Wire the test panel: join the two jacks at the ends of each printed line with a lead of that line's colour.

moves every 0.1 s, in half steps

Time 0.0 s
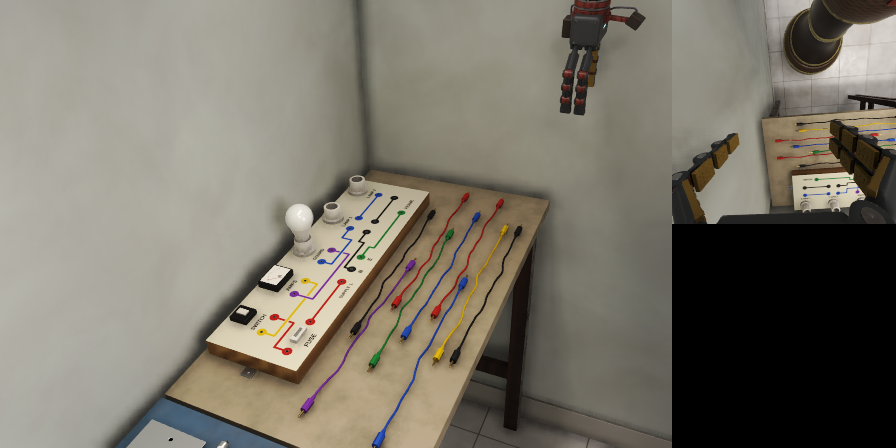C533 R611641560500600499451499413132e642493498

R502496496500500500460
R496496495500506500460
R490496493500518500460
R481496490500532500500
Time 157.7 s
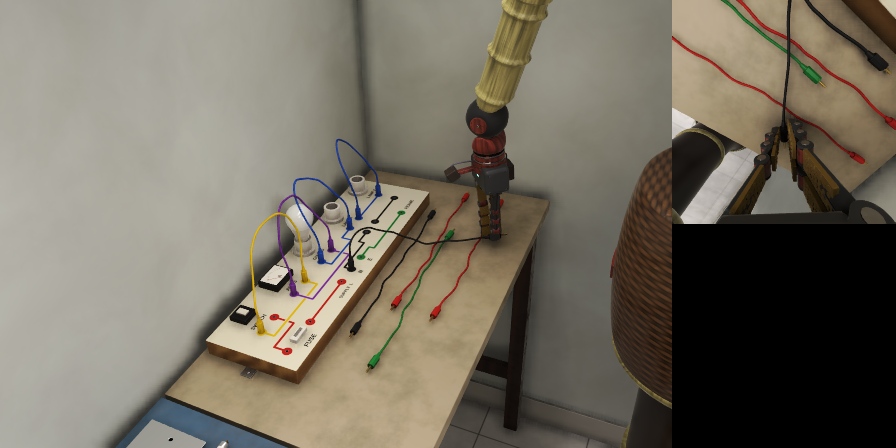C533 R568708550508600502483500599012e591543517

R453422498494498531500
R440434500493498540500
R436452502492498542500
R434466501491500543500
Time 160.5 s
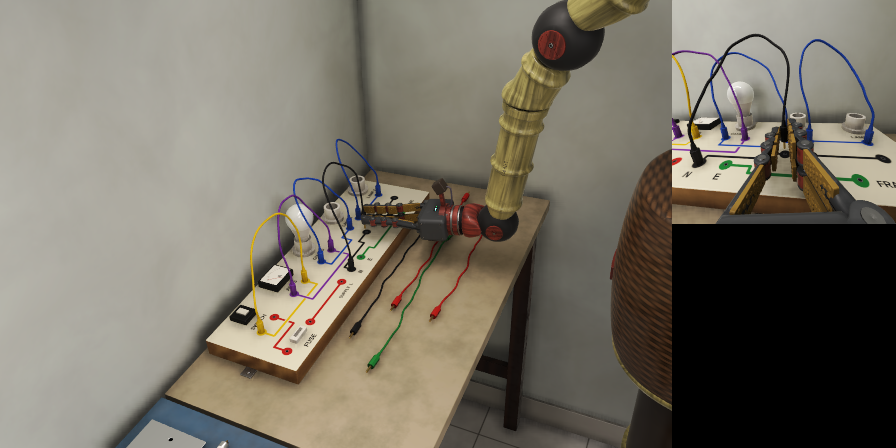C533 R501699555408512536537499593012e586590511

R506506497501500505500
R506510497
R503510499
R503508499
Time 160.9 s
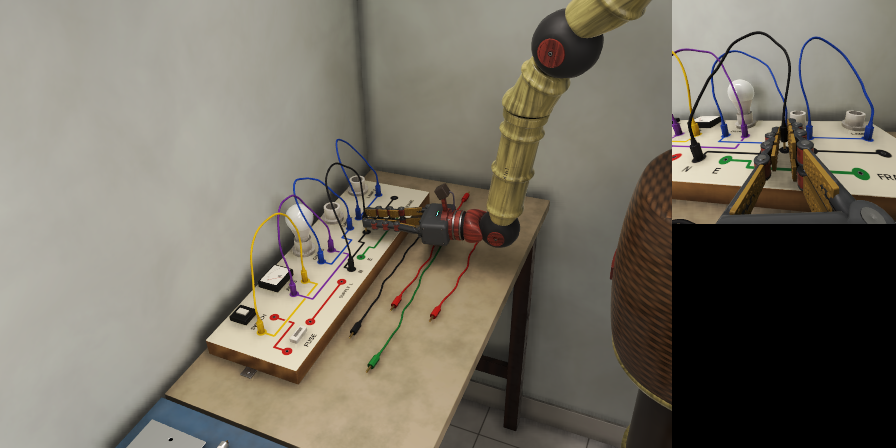C533 R502701555407509536537499593012e586593511

R503506499
R501502498
R498500499
R498498499
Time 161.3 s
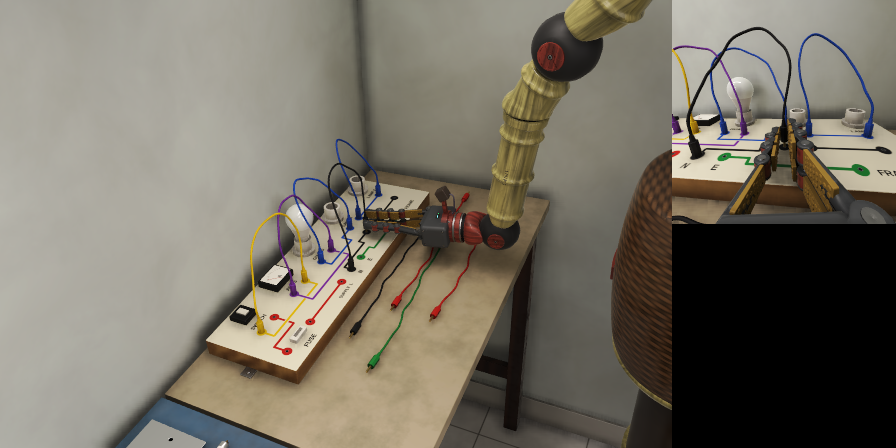C533 R502702555407509537537499593012e586594511

R501500498
R501504498
R501508498
hold
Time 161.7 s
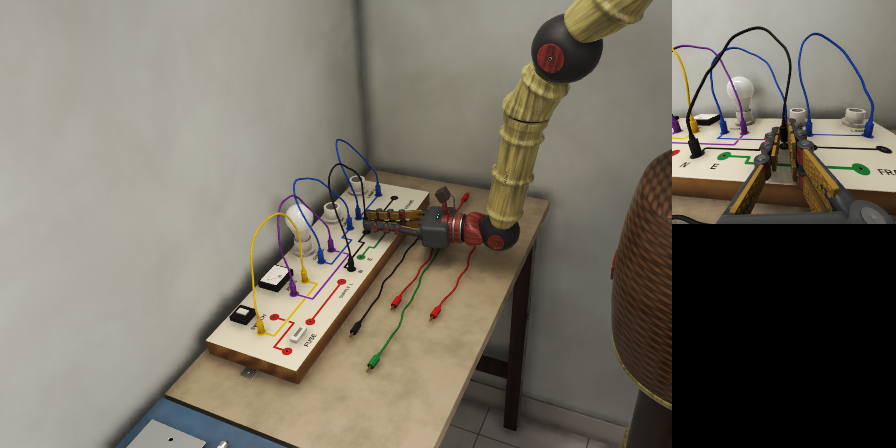C533 R502703555407509537537499593012e586595512

R499506497
hold
hold
hold
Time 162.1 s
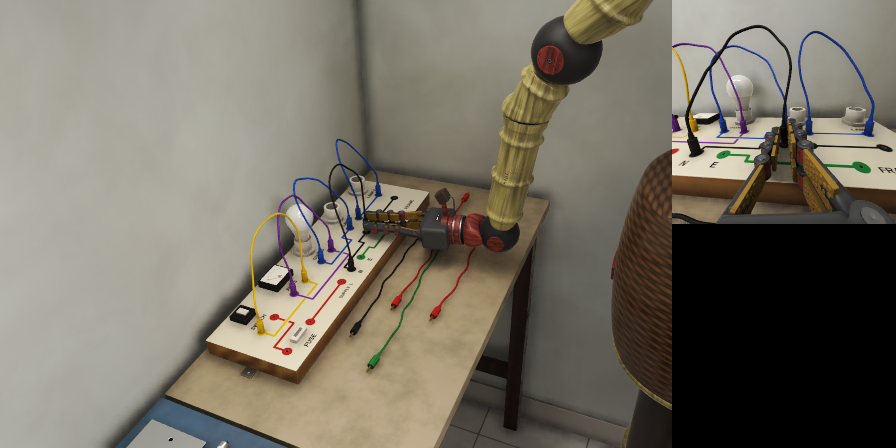C533 R502703555407509537537499593012e586596512

R501498498
R498498499498500499510
R498498499500500500507
R498498499500500500500
hold
